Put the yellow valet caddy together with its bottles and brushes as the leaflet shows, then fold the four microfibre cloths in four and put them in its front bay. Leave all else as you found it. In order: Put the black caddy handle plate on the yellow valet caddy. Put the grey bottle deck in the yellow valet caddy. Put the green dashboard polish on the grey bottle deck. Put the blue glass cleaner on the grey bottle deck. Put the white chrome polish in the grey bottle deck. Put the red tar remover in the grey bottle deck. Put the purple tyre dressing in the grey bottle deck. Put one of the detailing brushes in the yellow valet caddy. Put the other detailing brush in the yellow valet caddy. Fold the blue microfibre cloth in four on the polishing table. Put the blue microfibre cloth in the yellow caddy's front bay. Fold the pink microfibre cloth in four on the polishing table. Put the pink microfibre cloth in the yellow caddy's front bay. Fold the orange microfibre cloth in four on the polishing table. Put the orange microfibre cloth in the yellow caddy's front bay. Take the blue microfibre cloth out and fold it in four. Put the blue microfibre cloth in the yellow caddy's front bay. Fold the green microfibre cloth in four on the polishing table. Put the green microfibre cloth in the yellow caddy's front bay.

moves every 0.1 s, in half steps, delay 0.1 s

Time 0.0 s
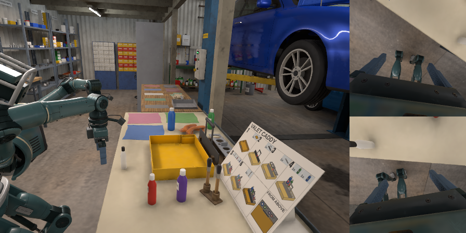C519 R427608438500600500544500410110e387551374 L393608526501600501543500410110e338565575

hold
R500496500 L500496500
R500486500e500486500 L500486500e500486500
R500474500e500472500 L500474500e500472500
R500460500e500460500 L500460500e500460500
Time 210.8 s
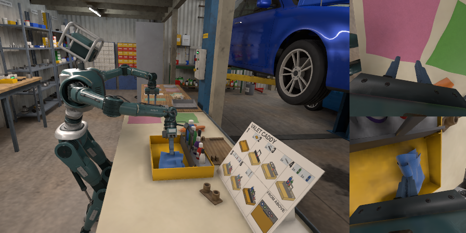C519 R497635495508587452513451414004e428570486 L455613667500600499599500516041e393553708

R498518522486500497500
R496518522488500497500
R496518524488500499500e514504525
R496516524488500499500e517502527
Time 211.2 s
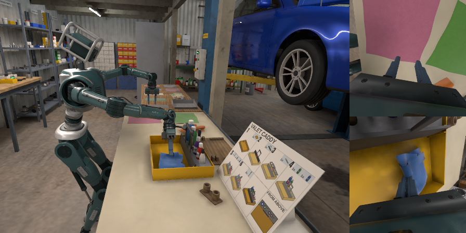C519 R496639499510582443512442419004e431572490 L455613667500600499599500516041e393553708

R496514526488500497500
R496514524490500497500
R498508516494500499500
R498504504
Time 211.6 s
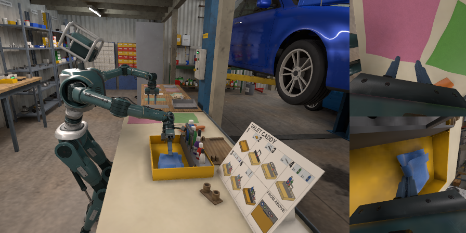C519 R496642505511577437511436424004e434573495 L455613667500600499599500516041e393553708

hold
hold
hold
R500500500500500500522
hold
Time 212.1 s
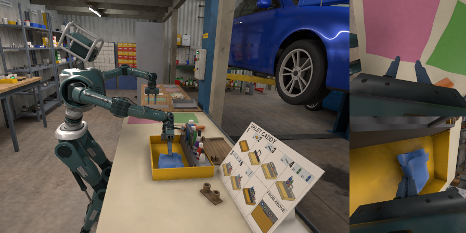C519 R496642505511577437511436424004e434574496 L455613667500600499599500516041e393553708

hold
hold
hold
hold
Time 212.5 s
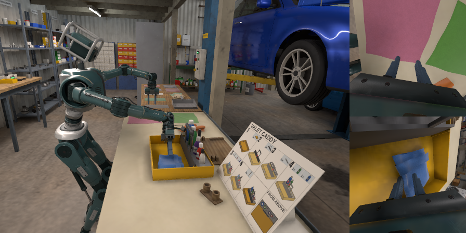C519 R496642505511577437511436424026e434574496 L455614667500600499599500516041e393553708

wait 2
R498488518
R495474535
R494464543502500502500
R493462537506500503500
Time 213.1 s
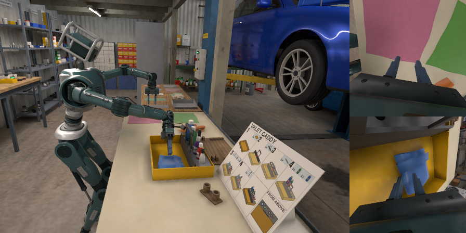C519 R495639508511577437511436424026e435573497 L455613667500600499599500516041e393553708

R493460533510500503500
R493458531512500503500
R490456525516500504500
R486456521520500504500
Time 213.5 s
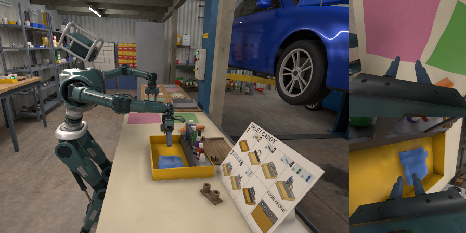C519 R494631515509581442513441420026e435569497 L455613667500600499599500516041e393553708

R481454514522500504500
R479456512524500504500
R479454510524500504500e479478468
R479456510525500506500e477478468
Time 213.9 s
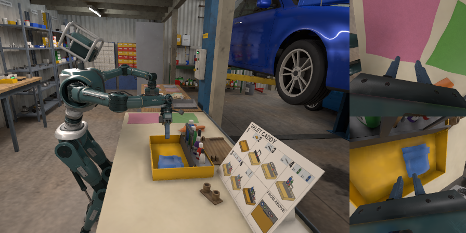C519 R490621519507589455514455412026e432566492 L455613667500600499599500516041e393553708

R480454504525500506500
R484454496522500504500
R483452490520500504500
R483456490518500504500
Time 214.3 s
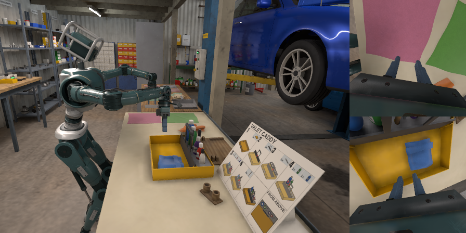C519 R486612520505596471515471406026e428562485 L455614667500600499599500516041e393553708

R489472495512500503500
hold
hold
hold
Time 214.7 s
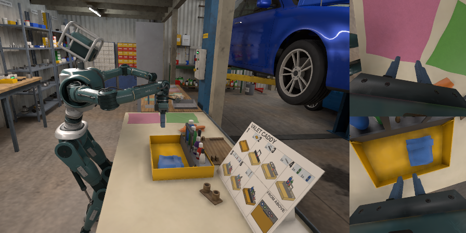C519 R484605518503598480516480403026e425561482 L455613667500600499599500516041e393553708

hold
R492502519504488502510 L495502490500500500496
R483504538508476503500 L492504481
R478504548511470505500 L490506475
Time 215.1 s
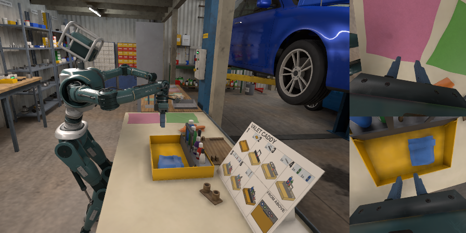C519 R483606521503598482522482404035e425561482 L455614666500600499599500516037e393552708

R480502548511470505500 L490506475
R480502548509470505500 L490506475
R478502548509472505500 L490504475
R478504548511472505500e505500506 L490504475500498500500
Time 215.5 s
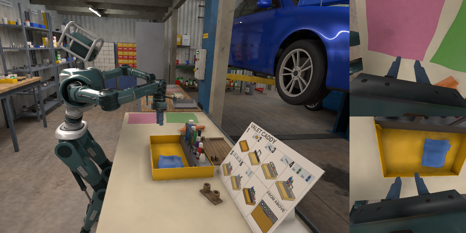C519 R479606531503599489542489410036e425562483 L453615661500600500599500516037e394553707

R478504548510470503500e505498506 L490506475
R478502546510470503500e505498506 L490506475
R478502548509470505500 L490506475
R478506546507470505500 L490506475
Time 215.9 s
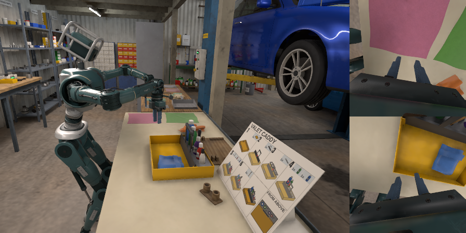C519 R474607541502600497560497420036e427562484 L450616655500600500599500516037e396553706

R476510544506468503500 L490506475
R476512540504468502500 L490504475502500500500
R476516540502468500500 L490504475
R478518540500470500500 L490504477
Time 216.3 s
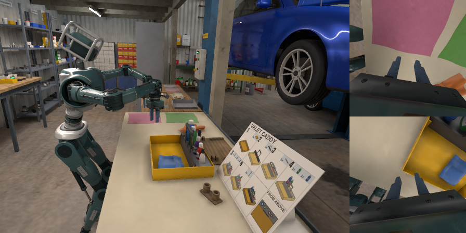C519 R469609550500600500577500436036e429563487 L448617650500600501599500517037e397552705

R478516540500470500500 L490506477
R476516538500468500500 L490506475
R476518538500468500500 L490506475
R476518538500470500500 L492506475
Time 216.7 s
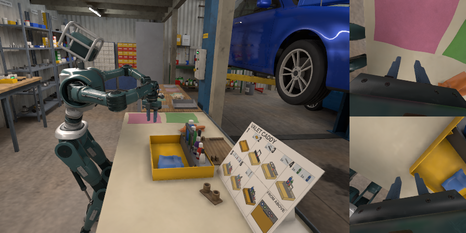C519 R464613558500600500590500456036e431565490 L446618645500600501599500516037e399553703

R476516540500470500500 L494506474
R478516540500468500500e514500523 L494506474
R478516540500468500500 L494506474e513494485
R476516540500468500500 L494508474
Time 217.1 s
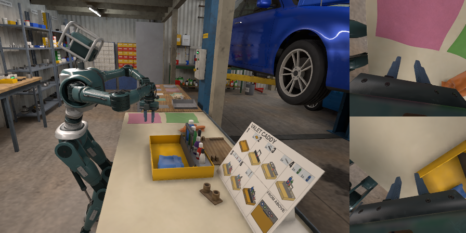C519 R460616567500600500597500477036e434566495 L445620640500600501599500517037e402553701

R476516538500468500500 L494506474
R476518538500468500500 L494508474
R476518538500470500500 L494508474
R476518540500470500500 L496508474
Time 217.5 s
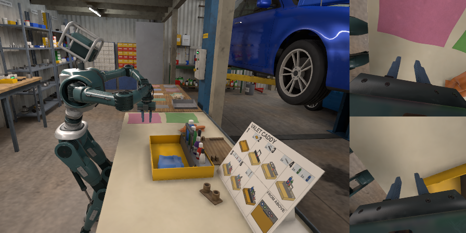C519 R455620575500600500600500500036e437567501 L443621634500600501599500516037e405552697

R477516538500470500500 L496506476
R486510523500480500500 L497504484
R495502509
hold
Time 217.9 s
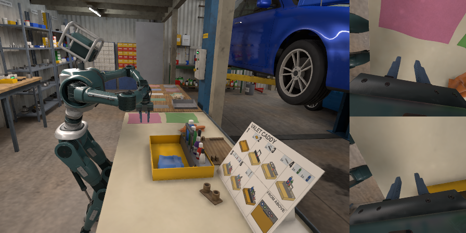C519 R451622581500600500599500517036e440569507 L442622630500600501599500517037e407553695

hold
hold
B500503500
B500506500
B501511500
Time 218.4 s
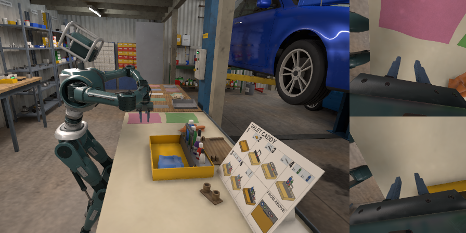C519 R451622582500600500599500517036e440569507 L442622631500600501599500516037e407553695

B501515500
B501519499
B501522499
B502526499
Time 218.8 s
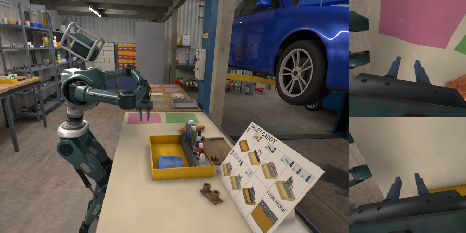C519 R450622588500600500599500516036e439569513 L441622637500600501599500516037e406553701

B502530500
B502532500
B502534499
B503537499
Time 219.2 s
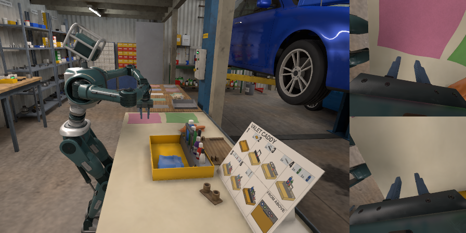C519 R449622601500600500599500516036e438569525 L440622650500600500599500516037e405553712

B503538499
B502539500
B502540499
B502540499
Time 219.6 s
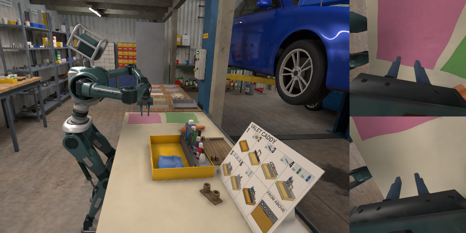C519 R447622616500600500599500516036e436569540 L439622665500600500599500516037e404553728

B503540499
B503539499
B503537499
B502535499
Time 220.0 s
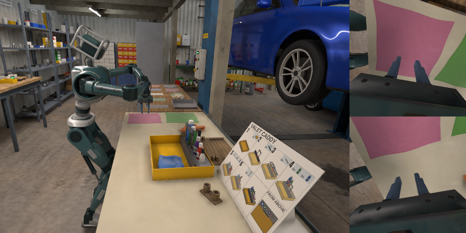C519 R446622632500600500599500516036e434569556 L437622682500600500599500516037e403553744

B502532500
B502530500
B502527500
B501524499
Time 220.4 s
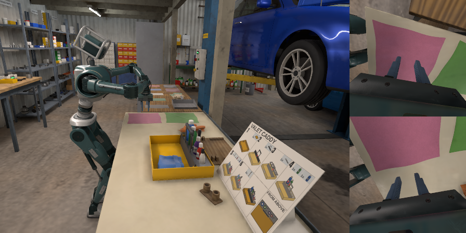C519 R444622646500600500599500516036e433569570 L436622695500600500599500516037e401553758

B501520499
B501516500
B501511500
B500507500
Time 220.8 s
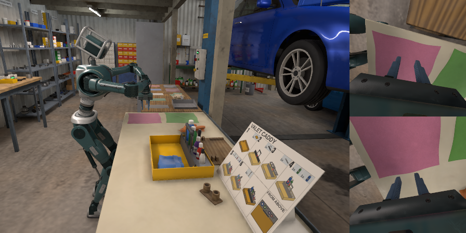C519 R443622653500600500599500516036e432569579 L435622703500600500599500516037e401553767

hold
hold
hold
hold
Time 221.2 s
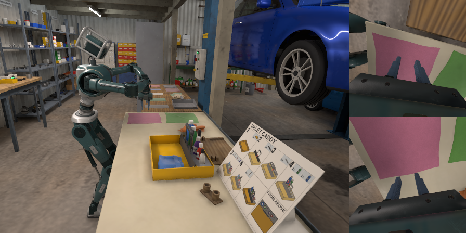C519 R443622654500600500599500515036e431569580 L435622704500600500599500516037e400553768

hold
R498526498 L500526500
R497552494 L500552500
R497566492 L498566500
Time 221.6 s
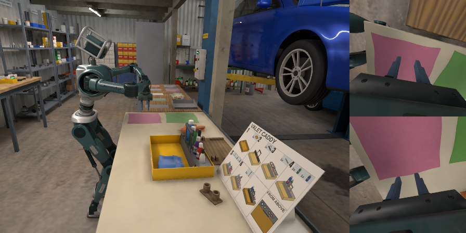C519 R443625654500600500599500515036e431570580 L435626704500600500599499515037e401554768

R497564494 L498564500500498500500
R495564494500498500500 L498562500
R495560494 L500558502
R498540496 L500538500
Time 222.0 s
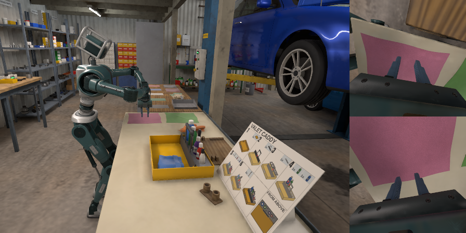C519 R442639653500600500599500516036e430576579 L435639704500600501599500516037e402561767

R500514498 L500514500
hold
hold
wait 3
L500498500
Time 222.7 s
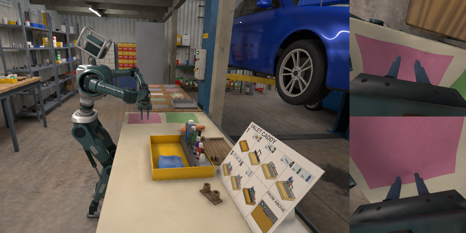C519 R442642652500600500599500516036e430579579 L435642704500600500599500516037e403563767

hold
hold
hold
R500506500 L500506498
R500512500 L498512498
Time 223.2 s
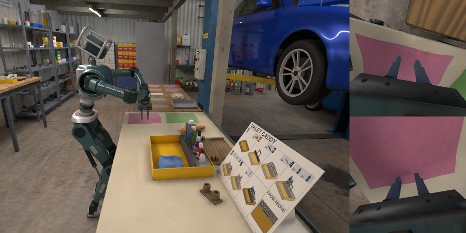C519 R442642652500600500599500516036e430579579 L435642704500600500599500516037e403563767

R500518500 L498518498498500500500
R500516500 L500516500
R500516500 L500516500
R500516500 L500514500
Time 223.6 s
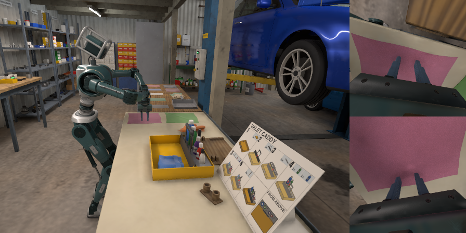C519 R442645652500600500599500516036e429580579 L435645704500600500599500516037e403565767

L500510500
R500504500502500498500 L500504500
R500500500
R500500500500500500500
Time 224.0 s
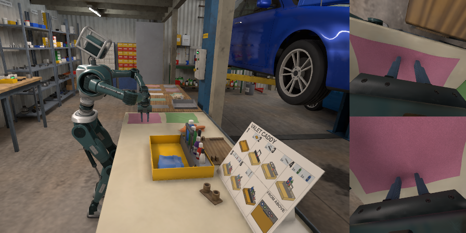C519 R442647653501600501599499516036e429581579 L435647704500600500599500516037e403566767

hold
hold
hold
R500502500 L500502500
R500506500 L500506500
